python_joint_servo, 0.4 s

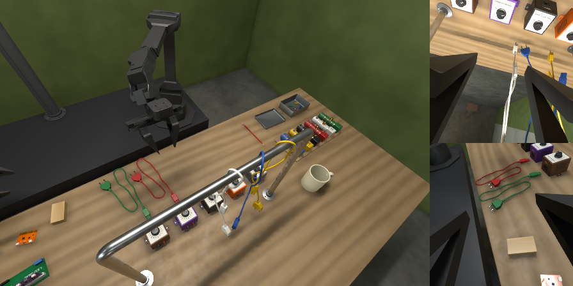R joints 50 -16 139 101 25 61, 246 -118 216, 20 88 -43, 98 -18 9, 66. L joints 38 -13 105 -23 60 45, 407 288 289, 58 -1 -82, 0 100 -2, 48. Camera 763 170 782, -47 40 -79, 56 82 8
right.servo_j([0.871, -0.284, 2.426, 1.756, 0.437, 1.056])
right.gripper.move(0.066)
left.servo_j([0.662, -0.225, 1.833, -0.408, 1.054, 0.784])
left.gripper.move(0.048)

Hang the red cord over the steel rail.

left.servo_j([0.804, -0.207, 2.024, -0.455, 1.011, 1.100])
